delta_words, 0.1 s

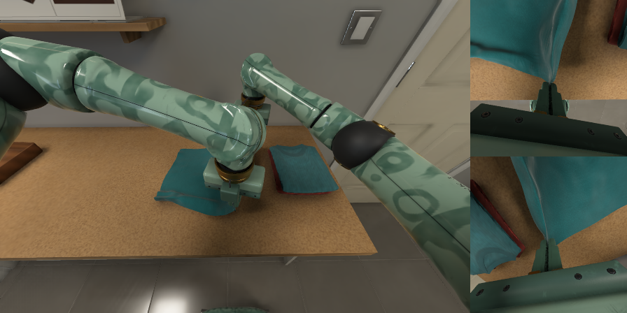R 48 348 438, -2 100 2, -97 -3 25, 2. L -2 348 188, -1 100 2, 97 1 -23, 2. Base. Head 0 46. Camera 1266, 0 72 70, 100 0 0

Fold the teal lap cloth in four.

R right 6 up 22 near 8 cw 6 open 1 L left 23 up 22 cw 6 open 1 B500500500
